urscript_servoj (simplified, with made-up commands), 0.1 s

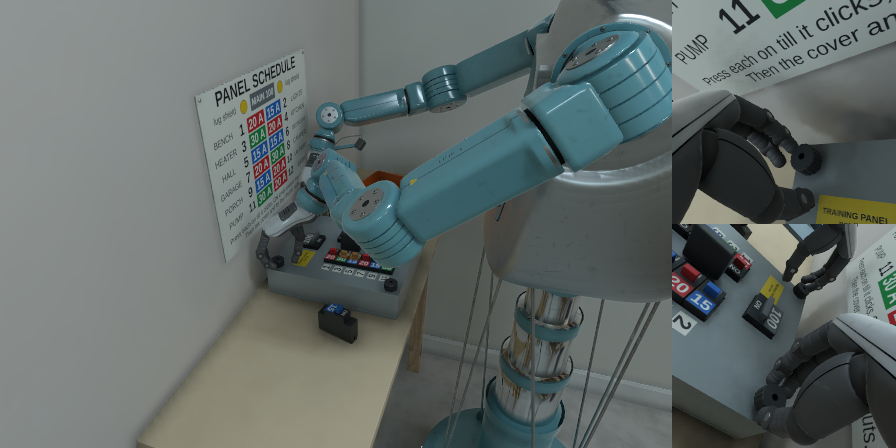R joints 59 17 -62 47 90 -61 -69, 551 -103 85, 3 0 -100, 13 99 1, 18, tips 15 29 124, 24 63 126, 6 62 125. L joints 53 13 -74 76 13 -91 100, 533 115 79, 4 1 -100, -77 -63 -4, 34, tips 15 -23 125, 25 -74 126, 6 -71 125. Torso joints 451. Base. Camera 137 806 631, 32 -80 -51, -94 -35 -3
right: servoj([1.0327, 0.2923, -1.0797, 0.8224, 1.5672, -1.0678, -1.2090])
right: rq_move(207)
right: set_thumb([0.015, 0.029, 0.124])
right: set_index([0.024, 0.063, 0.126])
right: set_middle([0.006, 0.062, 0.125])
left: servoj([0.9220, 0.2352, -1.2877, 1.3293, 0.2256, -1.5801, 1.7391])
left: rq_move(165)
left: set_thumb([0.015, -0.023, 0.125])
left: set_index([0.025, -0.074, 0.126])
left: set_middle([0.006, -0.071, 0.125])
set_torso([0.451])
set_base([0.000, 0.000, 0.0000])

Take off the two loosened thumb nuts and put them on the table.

right: servoj([1.0332, 0.2959, -1.0794, 0.8271, 1.5671, -1.0691, -1.2071])
right: rq_move(247)
right: set_thumb([0.017, 0.041, 0.121])
right: set_index([0.022, 0.052, 0.122])
right: set_middle([0.006, 0.060, 0.124])
left: servoj([0.9102, 0.2604, -1.3117, 1.4210, 0.2316, -1.6378, 1.7784])
left: rq_move(172)
left: set_thumb([0.014, -0.023, 0.125])
left: set_index([0.023, -0.069, 0.125])
left: set_middle([0.006, -0.070, 0.125])
set_torso([0.450])
set_base([0.000, 0.000, -0.0002])
